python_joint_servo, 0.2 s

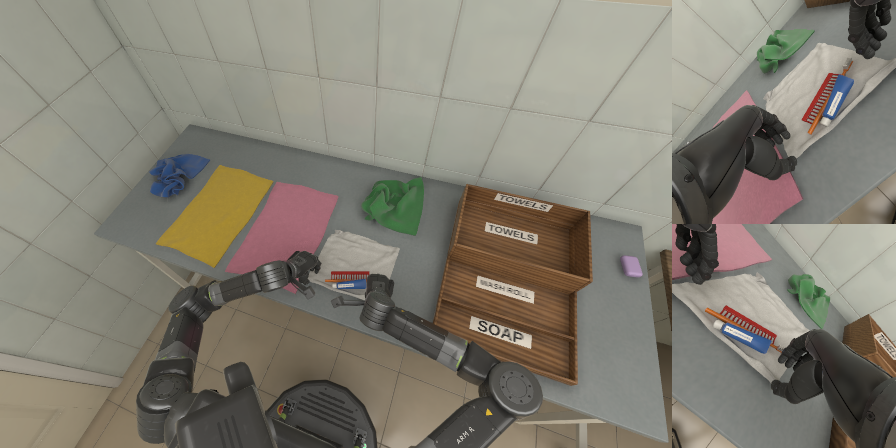R joints 92 40 -94 119 49 -73 74, 476 -91 53, 2 0 -100, 98 20 2, 28, tips 15 25 125, 21 69 125, 4 69 125, -12 69 122, -28 71 109. L joints 54 35 -48 120 37 -93 46, 477 118 52, 2 0 -100, -98 21 -2, 28, tips 15 -25 125, 21 -69 125, 4 -68 126, -12 -69 122, -28 -71 109. Torso joints 255. Base. Camera 140 -170 1010, 48 24 -84, 35 -94 -7
right.servo_j([1.604, 0.701, -1.645, 2.072, 0.861, -1.272, 1.295])
right.gripper.move(0.028)
right.move_thumb(0.015, 0.025, 0.125)
right.move_index(0.021, 0.069, 0.125)
right.move_middle(0.004, 0.069, 0.125)
right.move_ring(-0.012, 0.069, 0.122)
right.move_little(-0.028, 0.071, 0.109)
left.servo_j([0.936, 0.609, -0.842, 2.093, 0.638, -1.621, 0.807])
left.gripper.move(0.028)
left.move_thumb(0.015, -0.025, 0.125)
left.move_index(0.021, -0.069, 0.125)
left.move_middle(0.004, -0.068, 0.126)
left.move_ring(-0.012, -0.069, 0.122)
left.move_little(-0.028, -0.071, 0.109)
torso.move(0.255)
base.move(0.000, 0.000, 0.000)

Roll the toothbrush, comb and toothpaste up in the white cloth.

right.servo_j([1.601, 0.701, -1.645, 2.071, 0.857, -1.271, 1.296])
right.move_thumb(0.015, 0.026, 0.125)
right.move_middle(0.004, 0.068, 0.125)
left.servo_j([0.934, 0.610, -0.843, 2.093, 0.635, -1.618, 0.807])
left.move_thumb(0.015, -0.025, 0.124)
left.move_index(0.021, -0.068, 0.125)
left.move_little(-0.028, -0.072, 0.109)
